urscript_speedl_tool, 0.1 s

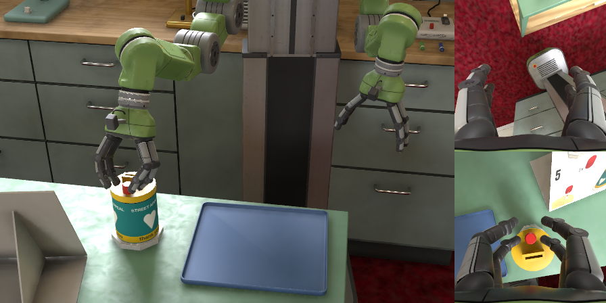R -208 707 1061, -15 91 -40, -95 -1 33, 36, tips 19 -26 147, 18 26 147, -18 25 146, -18 -25 146. L 318 730 1290, -14 99 -3, -85 -10 52, 126, tips 18 74 147, 18 -74 147, -18 -74 147, -18 74 147. Base. Camera 867, -1 52 86, 100 1 0

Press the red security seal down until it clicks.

speedl(in_tool([0.021, -0.024, -0.045, 0.00, 0.00, 0.00]), a=5) # right
rq_move(183) # right
set_thumb([0.000, 0.000, 0.000]) # right
set_index([0.000, 0.000, 0.000]) # right
set_middle([0.000, 0.000, 0.000]) # right
set_ring([0.000, 0.000, 0.000]) # right
speedl(in_tool([0.000, 0.000, 0.000, 0.00, 0.00, 0.00]), a=5) # left
rq_move(0) # left
set_thumb([0.000, 0.000, 0.000]) # left
set_index([0.000, 0.000, 0.000]) # left
set_middle([0.000, 0.000, 0.000]) # left
set_ring([0.000, 0.000, 0.000]) # left
set_base([0.000, 0.000, 0.00])
